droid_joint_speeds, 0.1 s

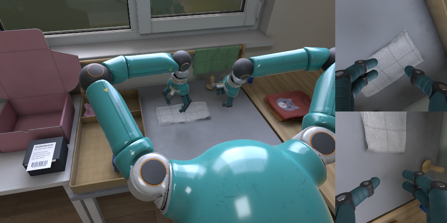R joints 148 75 -96 128 84 -77 86, 517 -144 100, 46 -1 -89, 89 0 46, 39, tips 0 -29 146, 12 28 147, -12 28 147. L joints 146 58 -91 107 -77 83 127, 517 68 97, 18 2 -98, 65 75 14, 47, tips 0 33 146, 12 -32 147, -12 -31 147. Torso joints 265. Base. Camera -226 253 721, 74 -15 -65, -20 -98 0

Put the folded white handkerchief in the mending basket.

[0.02, 0.14, 0.04, -0.13, 0.19, -0.05, -0.27, 0.69, 0.000, 0.000, 0.000, 0.000, 0.000, 0.000, 0.000, 0.000, 0.000, -0.01, -0.15, 0.02, -0.33, 0.23, 0.07, 0.49, 0.62, 0.000, 0.000, 0.000, 0.000, 0.000, 0.000, 0.000, 0.000, 0.000, 0.000, 0.000, 0.000, 0.00]
